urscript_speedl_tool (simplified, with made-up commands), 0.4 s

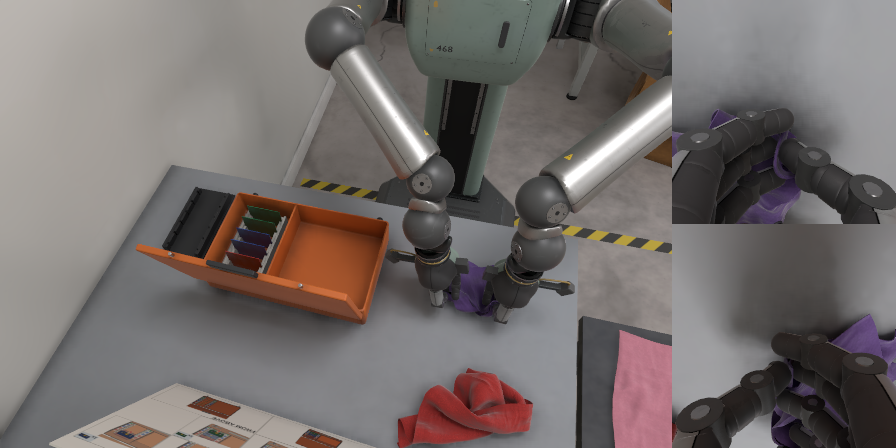R 142 858 393, 21 97 -7, 29 1 96, 0, tips 0 -4 143, 23 1 144, 0 12 148, -23 0 144. L 244 860 365, -5 100 2, -29 1 -96, 0, tips 0 5 142, 23 -3 144, 0 -12 147, -23 -4 144. Base. Camera 896, -7 83 55, 100 9 0

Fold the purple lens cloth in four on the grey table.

right: speedl(in_tool([-0.001, -0.045, 0.001, 0.00, 0.03, 0.00]), a=5)
right: rq_move(255)
right: set_thumb([0.000, 0.000, 0.000])
right: set_index([0.000, 0.000, 0.000])
right: set_middle([0.000, 0.000, 0.000])
right: set_ring([0.000, 0.000, 0.000])
left: speedl(in_tool([0.000, 0.045, 0.000, 0.00, 0.00, 0.00]), a=5)
left: rq_move(255)
left: set_thumb([0.000, 0.000, 0.000])
left: set_index([0.000, 0.000, 0.000])
left: set_middle([0.000, 0.000, 0.000])
left: set_ring([0.000, 0.000, 0.000])
set_base([0.000, 0.000, 0.000])
